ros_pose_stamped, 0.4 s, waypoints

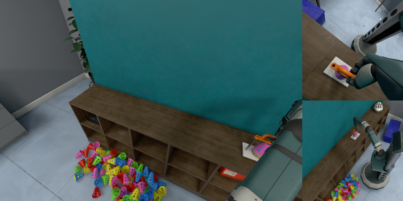R 498 -488 189, 46 -24 -85, -73 44 -52, 0, tips 16 38 124, 20 52 125, 4 52 124. Base. Camera 25 177 834, 76 4 -65, 5 -100 0
pose: {position: {x: 0.4979, y: -0.4878, z: 0.1890}, orientation: {x: -0.476, y: 0.837, z: -0.227, w: 0.148}}
gripper: {position: 0.0000}
thumb: {thumb_x: 0.0158, thumb_y: 0.0379, thumb_z: 0.1237}
index: {index_x: 0.0201, index_y: 0.0518, index_z: 0.1252}
middle: {middle_x: 0.0044, middle_y: 0.0518, middle_z: 0.1236}
base: {forward: 0.0000, left: 0.0000, turn_left: 0.000}

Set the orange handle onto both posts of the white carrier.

pose: {position: {x: 0.5000, y: -0.4897, z: 0.1890}, orientation: {x: -0.466, y: 0.845, z: -0.222, w: 0.142}}
thumb: {thumb_x: 0.0168, thumb_y: 0.0479, thumb_z: 0.1207}
index: {index_x: 0.0205, index_y: 0.0427, index_z: 0.1217}
middle: {middle_x: 0.0044, middle_y: 0.0505, middle_z: 0.1229}
